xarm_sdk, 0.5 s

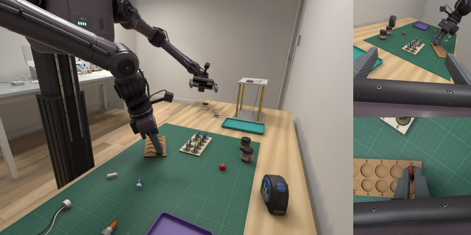R 467 -90 29, 26 25 -93, 62 -78 -4, 7. L 460 343 140, 39 -92 -7, -91 -40 15, 110. Camera 748 -544 326, -41 84 -35, 90 44 2
right.set_servo_cartesian([466.8, -90.1, 29.4, -177.6, -20.7, 37.4])
right.set_gripper_position(54)
left.set_servo_cartesian([460.1, 343.1, 140.5, 114.5, -80.3, -1.1])
left.set_gripper_position(850)

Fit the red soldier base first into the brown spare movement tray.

right.set_servo_cartesian([467.1, -89.9, 27.7, -177.4, -23.9, 37.3])
right.set_gripper_position(50)
left.set_servo_cartesian([460.1, 343.1, 140.4, 114.8, -80.4, -1.4])
